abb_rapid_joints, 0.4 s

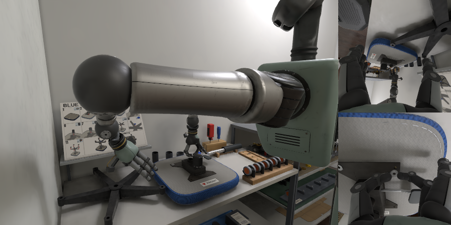R joints 92 23 -120 70 -63 12 -117, 620 -200 90, 0 0 -100, -22 -98 0, 11, tips 0 -15 129, 23 94 136, 0 13 131, -23 97 134. L joints 109 67 -122 102 -51 29 -42, 523 291 223, 7 -54 -84, 99 13 0, 126, tips 0 76 145, 23 -74 147, 0 -74 147, -23 -74 147. Torso joints 630. Base. Camera -57 690 568, 69 -70 -17, -71 -70 -2
T_ROB_R: MoveAbsJ [92.3,22.5,-120.5,70.2,-62.5,11.5,-117.4], vmax, fine, tool0;
T_ROB_R: g_MoveTo 10.6;
T_ROB_R: Set_thumb [0.0,-15.5,129.1];
T_ROB_R: Set_index [23.0,94.1,135.6];
T_ROB_R: Set_middle [0.0,12.8,130.6];
T_ROB_R: Set_ring [-23.0,97.4,133.8];
T_ROB_L: MoveAbsJ [109.4,67.1,-122.0,101.6,-50.9,28.6,-42.2], vmax, fine, tool0;
T_ROB_L: g_MoveTo 126.1;
T_ROB_L: Set_thumb [0.0,75.7,144.9];
T_ROB_L: Set_index [23.0,-74.0,146.6];
T_ROB_L: Set_middle [0.0,-74.0,146.6];
T_ROB_L: Set_ring [-23.0,-74.0,146.6];
Set_torso [629.9];
Set_base [0.0,0.0,0.0];

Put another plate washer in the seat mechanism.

T_ROB_R: MoveAbsJ [92.3,23.0,-120.4,70.7,-62.4,11.2,-117.2], vmax, fine, tool0;
T_ROB_R: g_MoveTo 7.0;
T_ROB_R: Set_thumb [0.0,-13.9,127.9];
T_ROB_R: Set_index [23.0,94.2,135.6];
T_ROB_R: Set_middle [0.0,11.0,129.6];
T_ROB_R: Set_ring [-23.0,97.1,134.1];
Set_base [0.1,0.0,0.0];
